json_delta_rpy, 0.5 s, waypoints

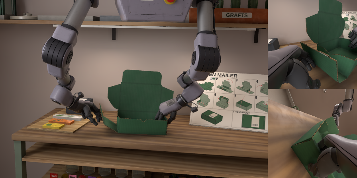R 177 -109 34, 42 9 -90, -8 99 7, 5, tips 13 38 122, 21 58 124, 5 58 123, -12 41 57, -27 39 53. L 185 209 58, -13 -57 -81, -90 41 -15, 33, tips 15 -23 124, 23 -71 125, 5 -71 125, -11 -40 66, -27 -37 59. Base. Camera -1402 272 495, 97 -14 -18, -14 -99 2

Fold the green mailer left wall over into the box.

{"right": {"position": {"x": -1.3, "y": 1.8, "z": -3.7}, "rotation": {"roll": 0.2, "pitch": 0.2, "yaw": 0.1}, "grip": 0.00, "thumb": {"thumb_x": 1.9, "thumb_y": 20.1, "thumb_z": -8.0}, "index": {"index_x": -1.0, "index_y": -13.1, "index_z": -5.1}, "middle": {"middle_x": 0.0, "middle_y": -1.5, "middle_z": 0.1}, "ring": {"ring_x": 0.0, "ring_y": -1.0, "ring_z": 1.0}, "little": {"little_x": 0.3, "little_y": -0.3, "little_z": -0.2}}, "left": {"position": {"x": -3.8, "y": -56.1, "z": 36.1}, "rotation": {"roll": 8.9, "pitch": -29.2, "yaw": -30.5}, "grip": 0.51, "thumb": {"thumb_x": -0.1, "thumb_y": 6.8, "thumb_z": 0.0}, "index": {"index_x": 1.3, "index_y": -10.9, "index_z": -0.1}, "middle": {"middle_x": 0.0, "middle_y": -7.0, "middle_z": 0.0}, "ring": {"ring_x": -0.2, "ring_y": -0.1, "ring_z": 0.0}, "little": {"little_x": -0.3, "little_y": 0.0, "little_z": -0.1}}, "base": {"forward": 0.1, "left": -0.1, "turn_left": 0.0}}
